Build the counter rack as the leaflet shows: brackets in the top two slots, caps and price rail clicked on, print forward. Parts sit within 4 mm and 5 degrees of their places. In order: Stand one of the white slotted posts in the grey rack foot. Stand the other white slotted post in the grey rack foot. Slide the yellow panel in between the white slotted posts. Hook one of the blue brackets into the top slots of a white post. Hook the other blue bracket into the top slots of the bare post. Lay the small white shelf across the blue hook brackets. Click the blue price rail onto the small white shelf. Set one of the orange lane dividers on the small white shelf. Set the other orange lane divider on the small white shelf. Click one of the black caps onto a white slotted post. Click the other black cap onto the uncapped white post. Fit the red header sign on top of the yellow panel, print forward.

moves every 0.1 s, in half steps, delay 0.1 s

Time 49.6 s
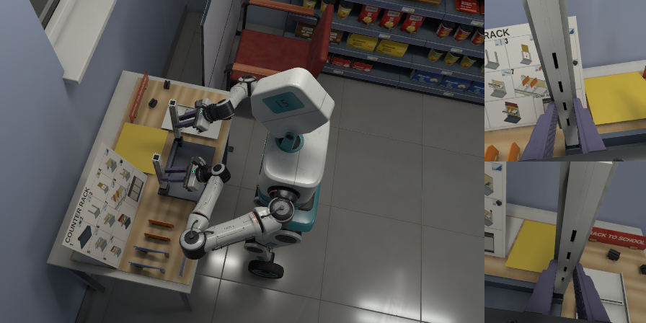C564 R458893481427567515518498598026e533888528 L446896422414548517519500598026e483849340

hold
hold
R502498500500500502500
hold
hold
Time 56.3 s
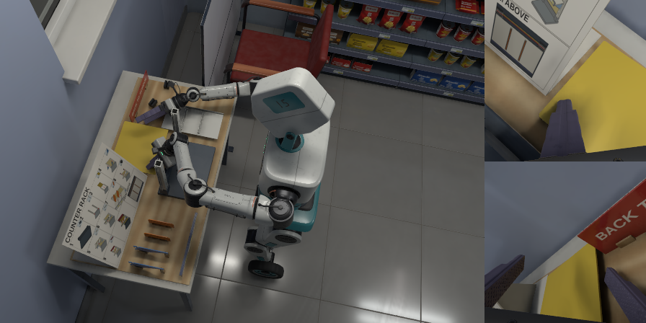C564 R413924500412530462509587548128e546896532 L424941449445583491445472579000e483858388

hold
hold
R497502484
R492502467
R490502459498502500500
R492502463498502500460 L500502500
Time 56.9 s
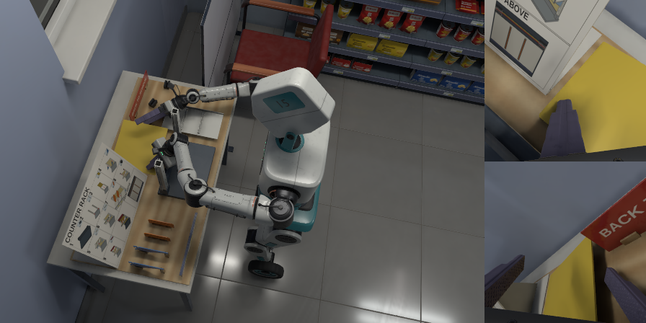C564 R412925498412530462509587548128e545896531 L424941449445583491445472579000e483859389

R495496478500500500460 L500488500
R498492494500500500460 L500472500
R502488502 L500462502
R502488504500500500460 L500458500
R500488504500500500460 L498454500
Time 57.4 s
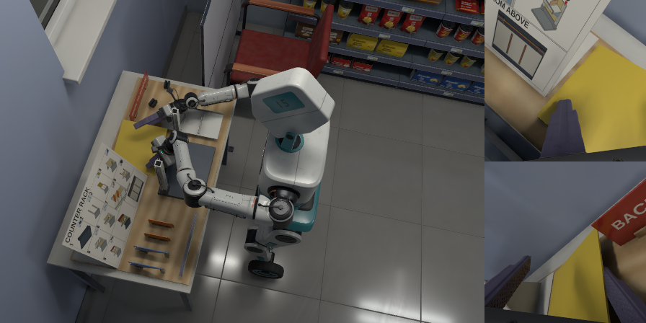C564 R411923492412530463510588547098e544895531 L424936450445583491445472579000e482856387

R500488502500500500460 L500452500
R500488502500500500460 L500448500
R500490502500500500460 L500452500
R500490502500500500460 L500470498
R500490502500500500467
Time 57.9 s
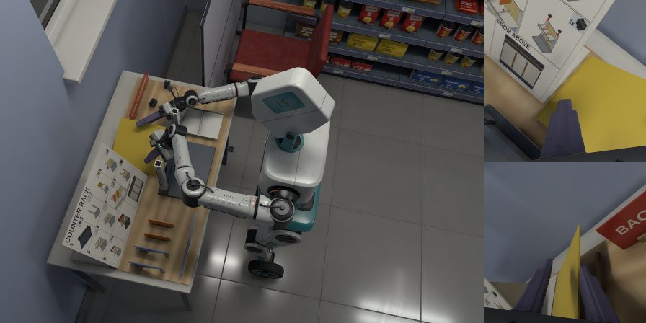C564 R411920493412530463510588547033e544894532 L424923450445583491445472579000e481849385

L500500500
Le500494506
Re500494506
R500500502
hold
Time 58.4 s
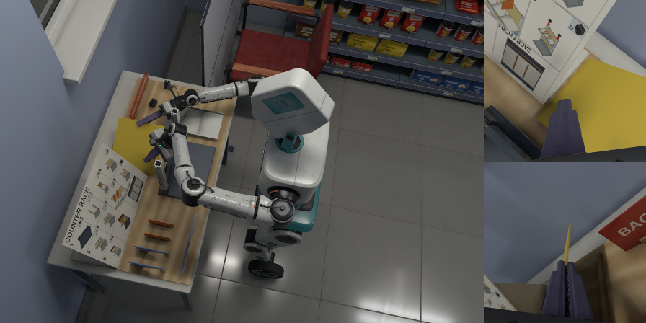C564 R411919493412530463510588547002e544894533 L424922450445583491445472579000e481847385

hold
hold
hold
R500456502502498500500 L496454504500502500500
R498410506504496500500 L494408508498504500500
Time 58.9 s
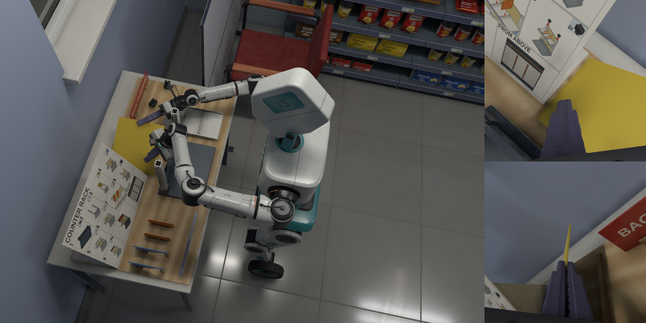C564 R411918493412530463510588547002e544893533 L424921450445583491445472579000e481847385

R493384512508494500500 L491388510498506500500
R493390516510490501500 L490392507496508500526
R493392518512488503500 L486394495496510500500
R495392516514486503500 L489400483496512500500
R497390510514486503500 L490414465494514500500
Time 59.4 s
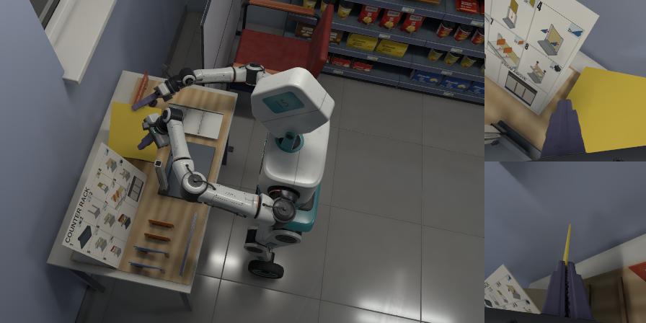C564 R410889497416534459505582557002e540882539 L421891450444583493452474584006e481833384

R498390506514486503500 L491430449494514498500
R500392500514484503500 L492446431494514498500
R504392492516482505500 L495460416494516500500
R511392483518482505500 L498478404494516500500
R516396473518480505500 L500492396494516500500
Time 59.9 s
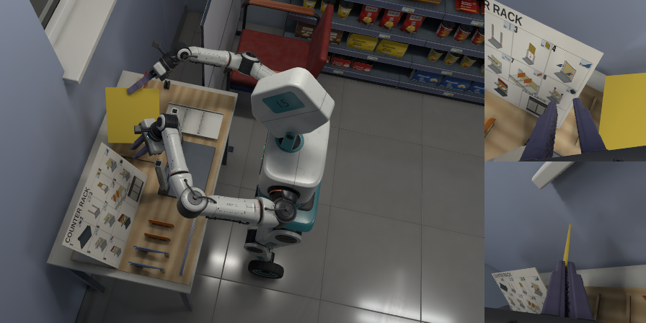C564 R410860497422539451493572569002e531866541 L420875433444583497465479591026e481824366

R522402461518478505500 L500504392494516500500
R527408452520476507500 L502512392494514500500
R534416438520476507500 L504520392494514500500e532512400
R540428428518476507500 L506524394492516500500
R547440419518474507500 L508528396492516500500
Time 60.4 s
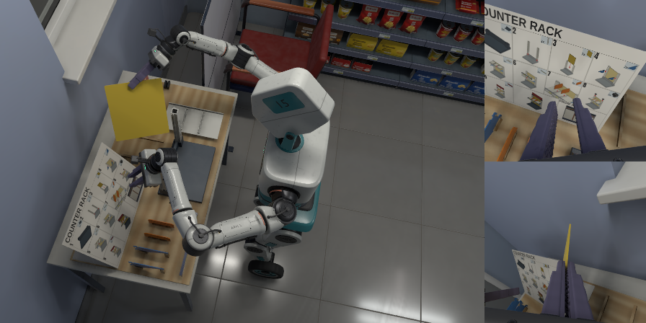C564 R418835483432546443473557578002e524849537 L420878403443582501479484596026e487826337

R549450413518472507500 L512536399492516500500
R549456415517472509500 L514544401494516500500
R547460421517472509500 L516550405494518500500
R544464432515470509500 L519556411492520500500
R541468442515468509500 L523562415492520502500e568526438
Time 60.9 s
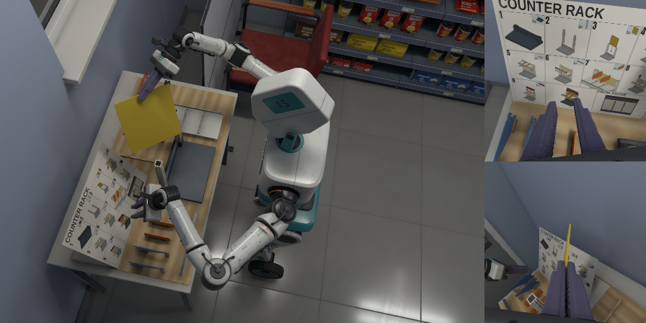C564 R430823463442552436452541577002e519839530 L423888379444582505493490599026e502835312

R537472452515468511500 L527572423492520502500
R533476458513468513500 L530576434492520502500
R530480468513468511500 L531582442492520502500
R527480476511468511500 L529584452492518502500
R525482481511468513500 L522584467494512502500
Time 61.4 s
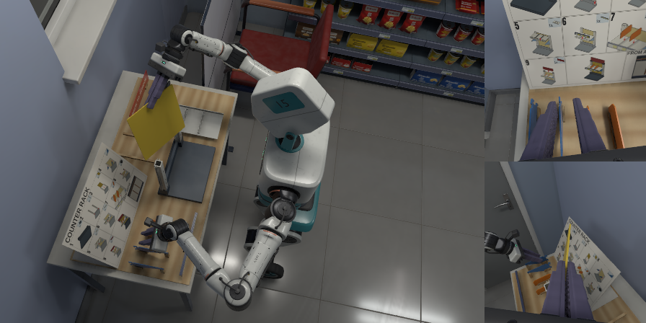C564 R440816450458557429427525563002e515831523 L431908359444582509513498599026e520843298

R523486487511468513500 L513580483498506502500
R520490493509468513500 L506550492500502500500
R518490497509468513500 L502516498
R518492501507468512500
R518494503507468512500
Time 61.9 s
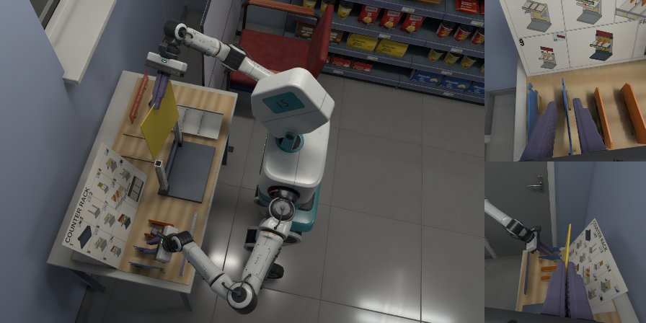C564 R446812447475560424407508536002e513826517 L434924354444582511519500598026e523846296

R512508505505474510500
R508516502504482508500
R504514502
R502504502500498500500
hold
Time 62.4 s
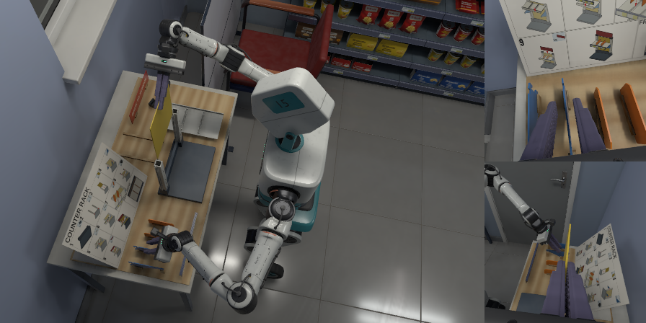C564 R449815448484562423402500520002e512825514 L434923354444582511519500598026e523846296

hold
R502504500 L492522502
R502508500 L484544503
R500518502500498500500 L486548503
R500532502 L490536501500500500474
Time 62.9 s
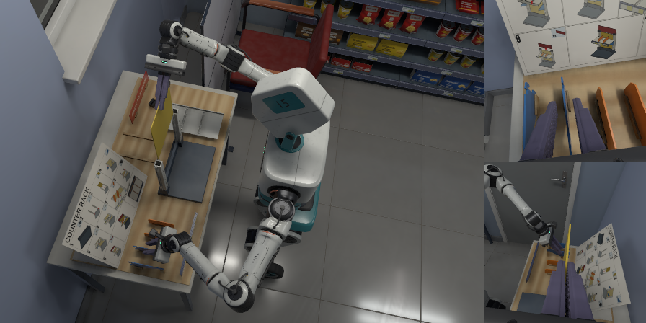C564 R449816448484562423402500520002e512826515 L432929355444582511519500598026e521847298

R500560500 L496518500
R500584500
R500596502 L500500500
R502596502
R502596500
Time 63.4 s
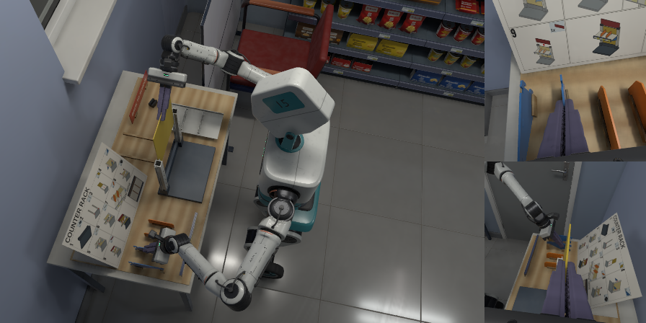C564 R449836448485562423402500519002e513840521 L431933355444582511519500598002e518848299

R500596500
R500596502
R500596502
R500596500
R500590500
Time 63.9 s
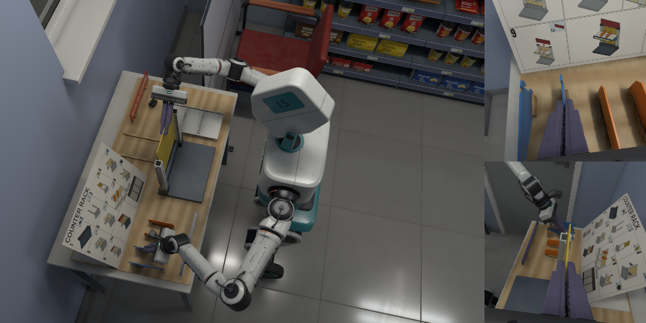C564 R449863448485561423402500519002e517858527 L431933355444582511519500598002e518848299

R502566500
R502538500
R500516500
hold
hold
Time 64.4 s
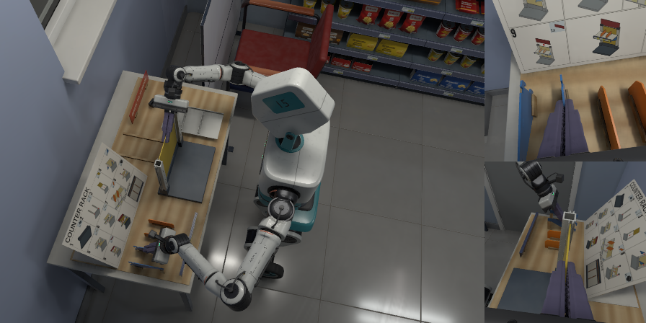C564 R449875448485562423402500519002e521867528 L431933355444582511519500598002e518848299

R502502500500500500527
hold
hold
hold
hold
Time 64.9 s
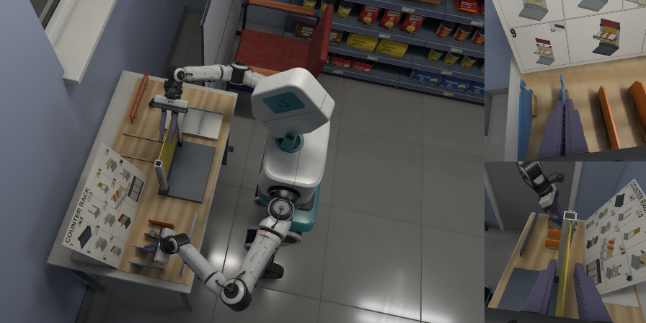C564 R449876448485562423402500519028e521867529 L431933355444582511519500598002e518848299

hold
R501480512 L500478502
R504444532 L500440504
R511428547502502500500 L501416514e510478493
R519440549504500498500e505470516 L506416532e498478500
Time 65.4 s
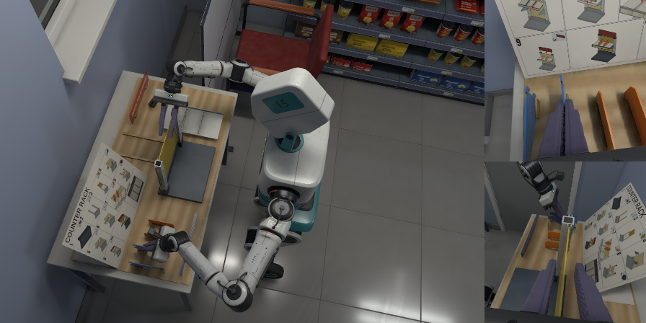C564 R450868453485562423402500519029e521864530 L431925355444582511519500598002e520847298

R527460556506500498500 L507422547e488480507
R538470570510500497500 L511420557
R547478585514500497540 L514414561
R549494591516498497540 L518414563
R545514591518498497540 L520418565
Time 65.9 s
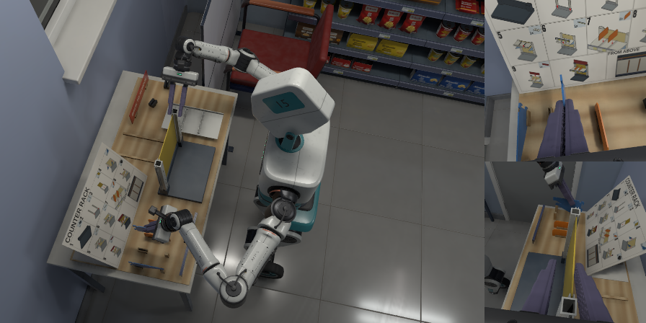C564 R460859472485569429402500520029e526857538 L434902369444582511519500598002e516842300

R539532588518500495540 L526422568
R535550582516500495540 L532424570e462460534
R530564576514500497540 L536428572e462454538
R522578567514498497527 L542434573e461454544
R517586559512498497500 L548440573e463456548
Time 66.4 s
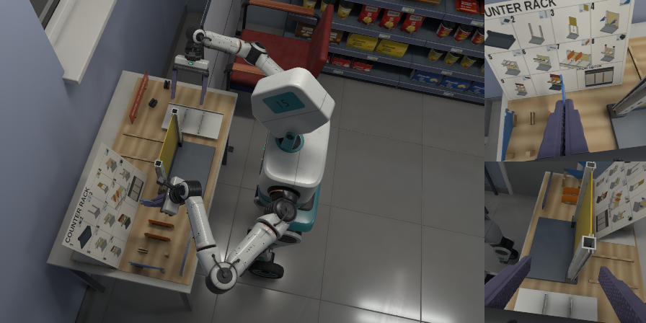C564 R468869493487578439402500520107e538857548 L442883386444582511519500598002e506832309

R511590549510500497500 L554448573e465454552
R508594543510500499500 L560456576e467452558
R506596536510500499500 L566464576e468452566
R502598534508500498500 L568472578e470454572
R498598530506500498500 L565484582e471454584
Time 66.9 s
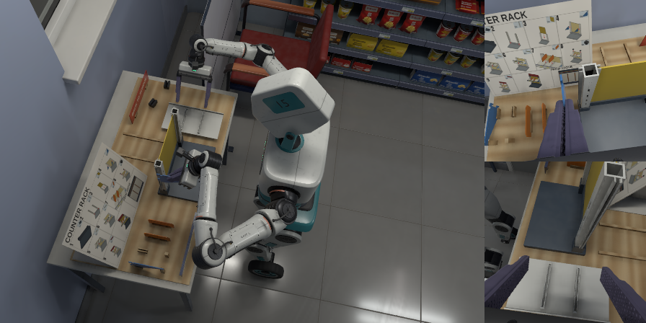C564 R472896507490584447402500519114e548864552 L459868409443582510519501598002e496819324

R496598526506502498500 L561494588
R497600520 L553504593
R499602514504500500500 L544512597
R500578508 L534522598
R500536502 L526530598502502500500
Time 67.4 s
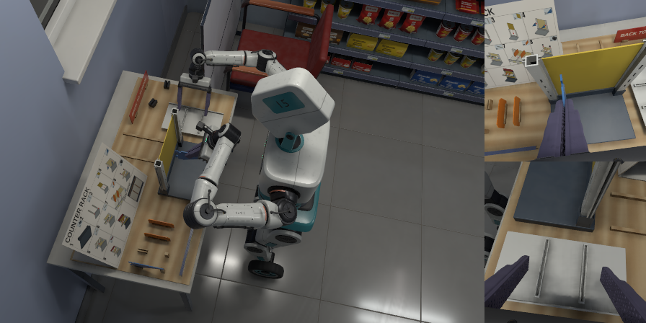C564 R471921512490586451402500519114e552872551 L473868431444582510519501598002e489809352

L520538597e496504604
L512542597e500510600
L506548597e504522598
L500552594e507530591
L497552590
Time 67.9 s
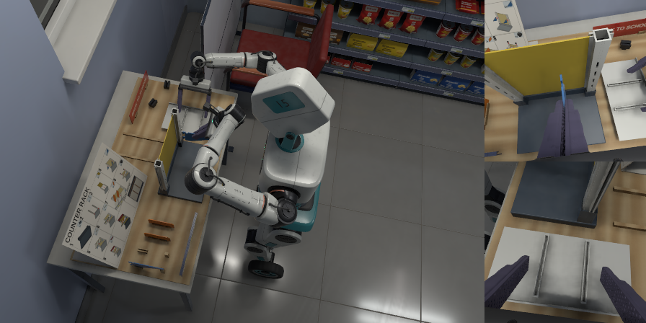C564 R471926512490587451402500519114e552873551 L478879458444582510519501598002e488811382

L495550586
L488540567
L476522541
L475508519
L486502505
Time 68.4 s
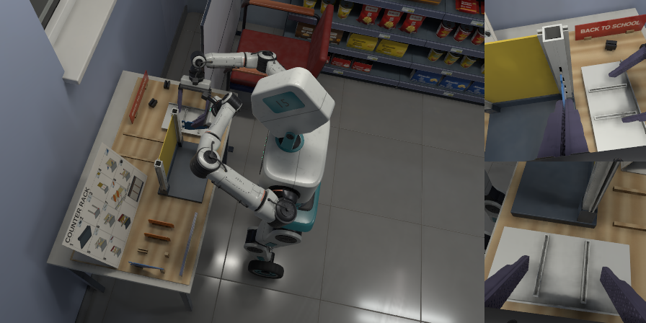C564 R471926512490587451402500519114e552874551 L474890478444582511519500598002e491819400

hold
hold
hold
L496500498
L494500498
L492500500
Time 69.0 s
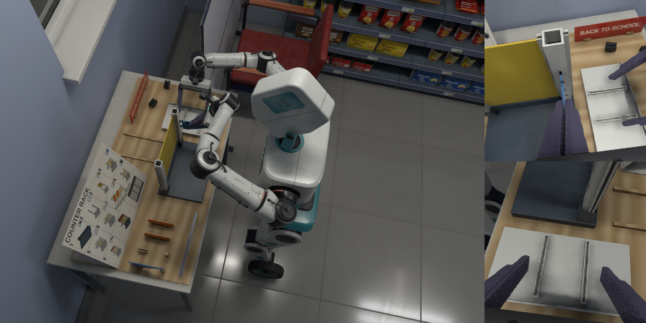C564 R471926512490587451402500519114e552874551 L473890478444582511520500598002e490820400

L494500502
L496500502
hold
L498498500
hold
L496500500
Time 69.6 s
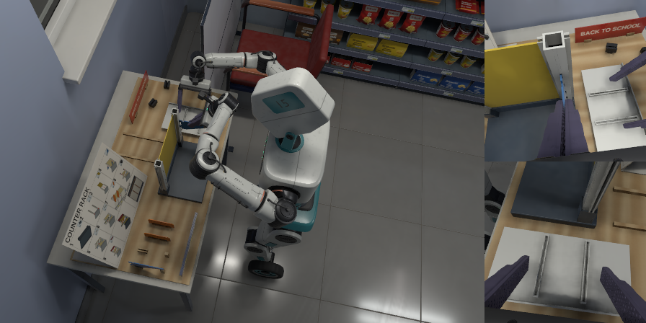C564 R471926512490587451402500519114e552874551 L472890478444582511519500598002e490820399

hold
L498500500
hold
hold
L494500504
L490500503500498500500
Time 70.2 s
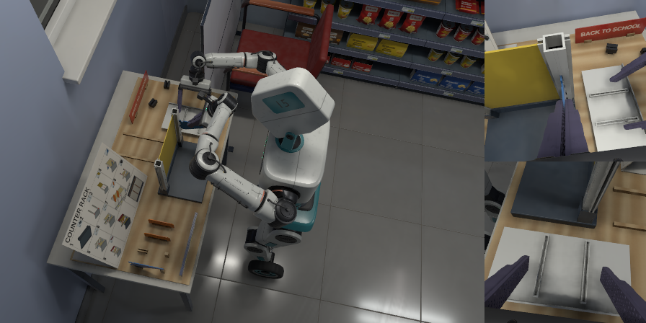C564 R471926512490587451402500519114e552874551 L471890478444582511520500598002e490820399

L492506504
L498510502
L500512500
L502510500
L500508500
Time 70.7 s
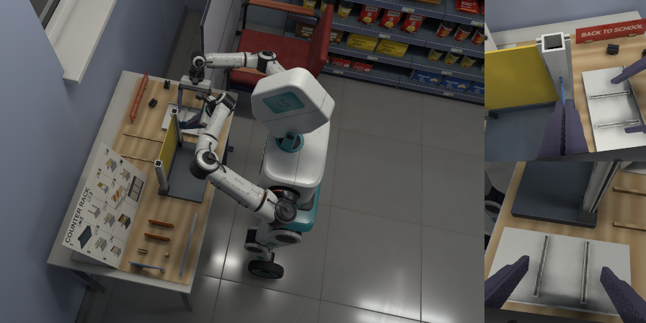C564 R471926512490587451402500519114e552874551 L469892479444582511519500598002e490822400

hold
hold
L500500500500500500536
hold
hold
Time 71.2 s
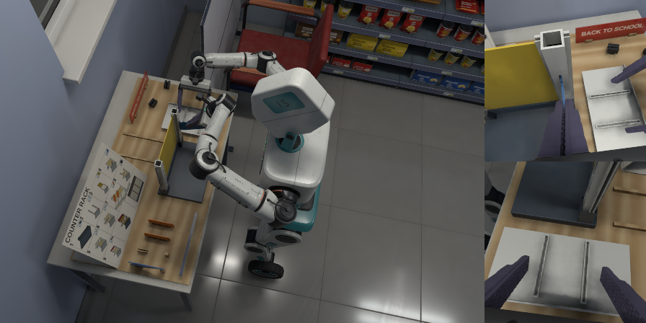C564 R471926512490587451402500519114e552874551 L470893479444582511519500598002e490822400

hold
hold
hold
L502494498
L510458497
L516424493
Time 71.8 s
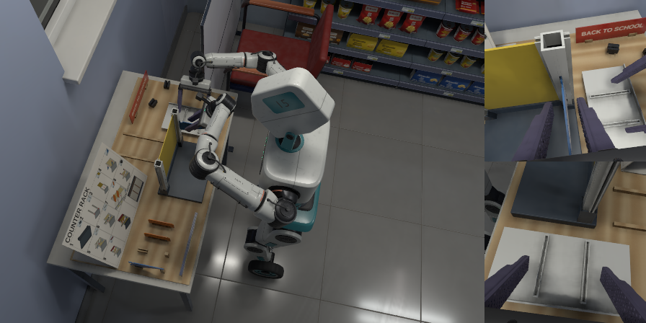C564 R471926512490587451402500519114e552874551 L470893478444582511519500598038e490822400

L515428485
L506454472
L497472442
L491480411500500500488
L484486395
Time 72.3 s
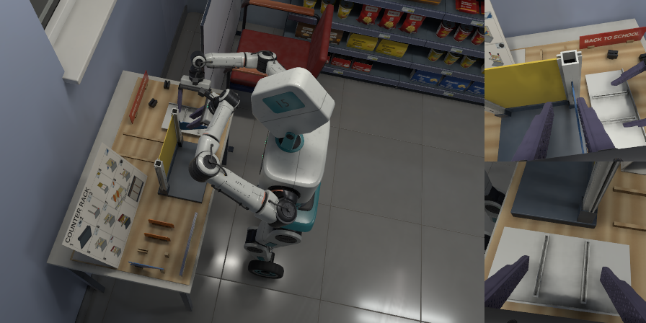C564 R471926513490587451402500519114e552874551 L472878471444582511519500598038e490814392

L478492393
L472498394e490496393
L470502396e498500392
L466506396e502510392
L464510398e508518392
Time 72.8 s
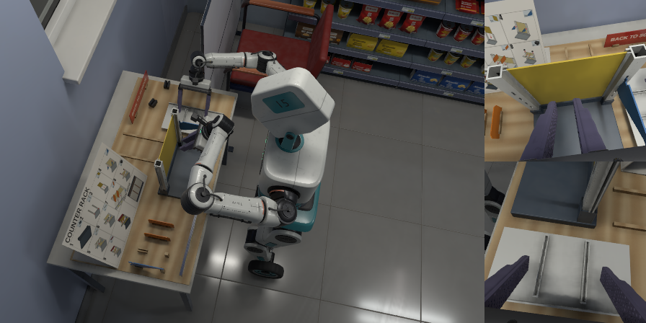C564 R471926512490587451402500519114e552874551 L466876443443582512519499598026e486812362

L462514400e516524393
L462516402e524528395
L460516401
L460518401
L458520401
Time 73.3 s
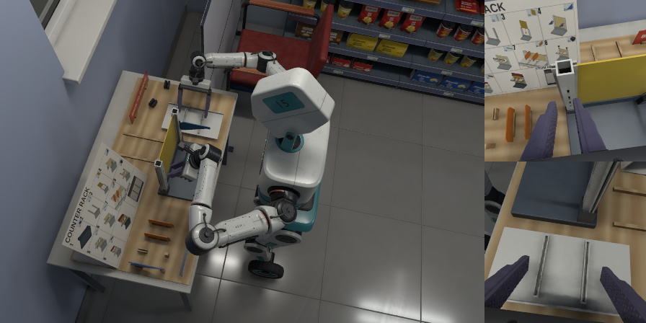C564 R471926512490587451402500519114e552874551 L456879415444582512519499598026e491819332

L458522403
L460524403e555536425
L462526404e558536431
L462528404e560536439
L464534404
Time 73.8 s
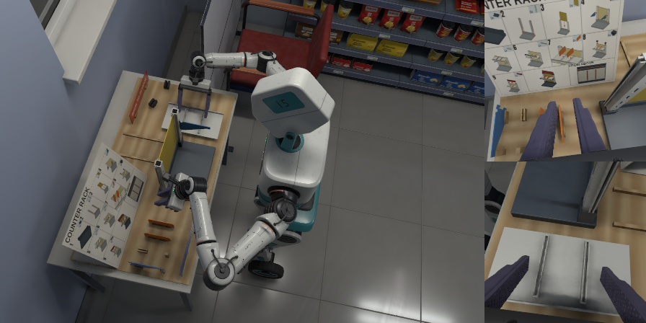C564 R471926512490587451402500519114e552873551 L446885391444582511519500598026e506830309

L466538406
L469542406498500500500
L471546408
L473552410
L479558413
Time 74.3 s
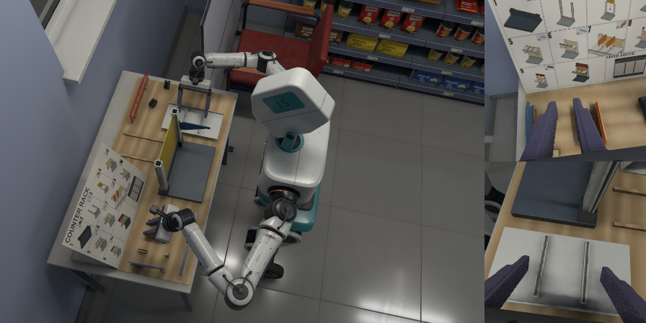C564 R471926512490587451402500519114e552873551 L436895365444582511519500598026e521840297

L483564417
L486566425
L490566435
L494570458
L499570478
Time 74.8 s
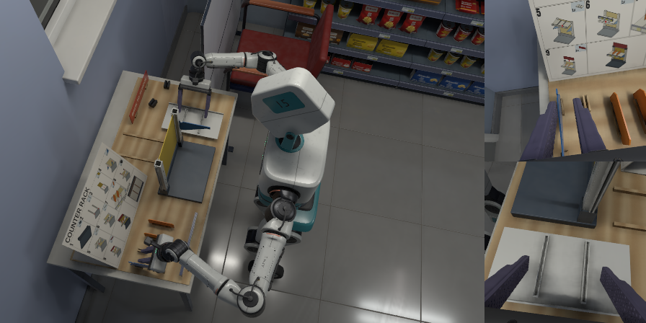C564 R471926512490587451402500519114e552873551 L431912343444582511519500598026e531845293

L500544494
L500514498
hold
hold
L492522502
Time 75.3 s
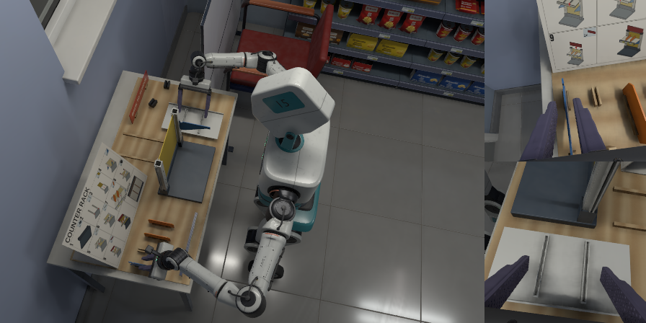C564 R471926512490587451402500519114e552873551 L431923338444582511519500598026e530846293

L486544503
L486546503
L490534503e477498509
R500500500 L496518502
hold
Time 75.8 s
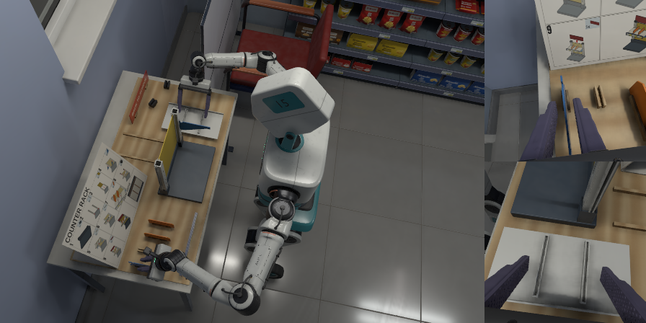C564 R471926512490587451402500519114e552873551 L428932339444582511519500598026e525846296

hold
L500500500500500500474
hold
hold
hold
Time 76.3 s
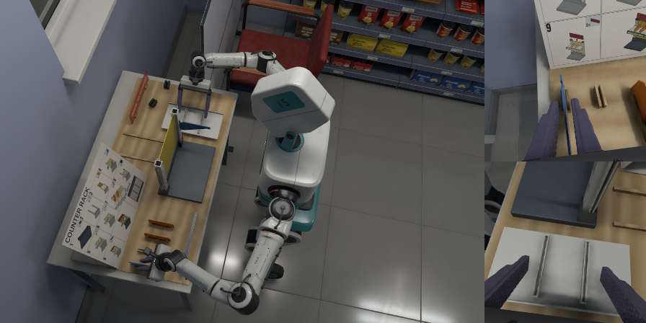C564 R471926512490587451402500519114e552873551 L428933339444582511519500598020e524846296

hold
hold
R500504500 L500494500
R498524494 L500460502
R499544486 L500428508
R499546486 L504426534
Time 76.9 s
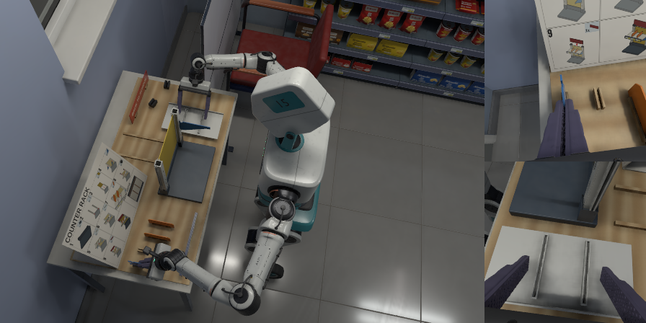C564 R471929511490587451402500519114e552874550 L428927339444582511519500598002e525846295

R500538492500500500460 L510440563
R498522496500500500460 L515448583
R500508498500500500460e498502500 L521450593e465484518
Re502504502 L524454598e457478523
L526456600e448478531
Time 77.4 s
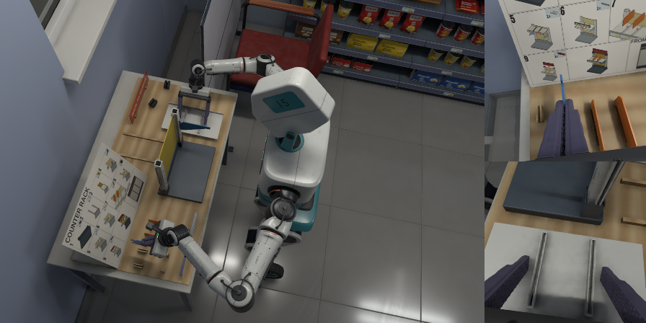C564 R471936510490587451402500519114e552877549 L432911359443582510519501598002e522843297

L530460600e444478537
L532462600e444478539
L538466598e443472545
R500500500500500500460 L542466597e443470553
R500500500500500500460 L548466595e442470561
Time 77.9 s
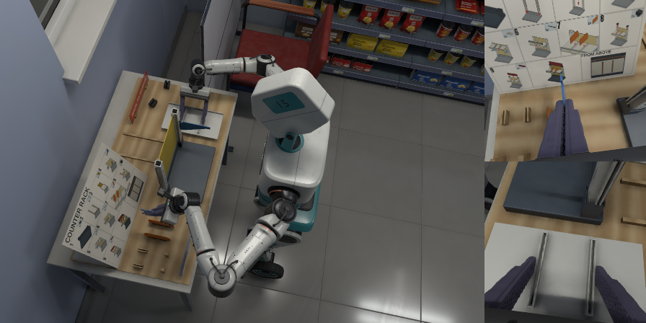C564 R471936510490587451402500519093e552877549 L440902383444582511519500598002e507836307

R500500500500500500490 L555470593e444470567
R500500500500500500490 L561472588e450468571
R500500500500500500490 L565474584e453468575
L566474578e459468580
L560480570e467468578
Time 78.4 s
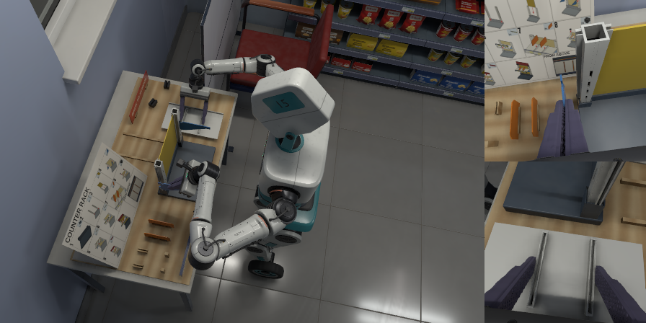C564 R471936510490587451402500519093e552877549 L457893410444582510519501598002e492828327

L529488546
L497494524
L487498509
L494500502502500500500
hold
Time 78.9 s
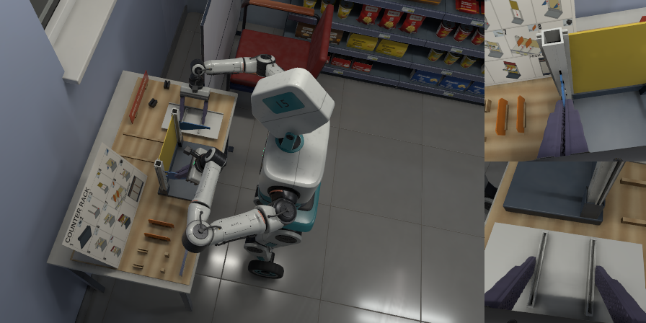C564 R471936510490587451402500519093e552877549 L462890419444582511519500598002e487824339

hold
L496502500500502500500
L494502502
L494500502
L494498500
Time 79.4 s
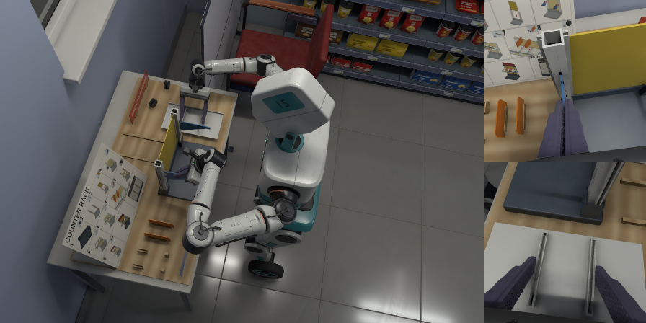C564 R471936510491587451402500519093e552877549 L461891419444582511520500598002e487824338

L496498500
L498500502
L498500500
hold
L496500500
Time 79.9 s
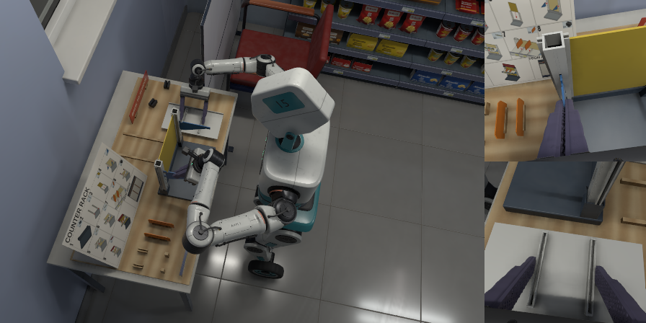C564 R471936510490587451402500519093e552877549 L460890419444582511520500598002e487824338

hold
hold
hold
L494498502
L488500503
L492504502
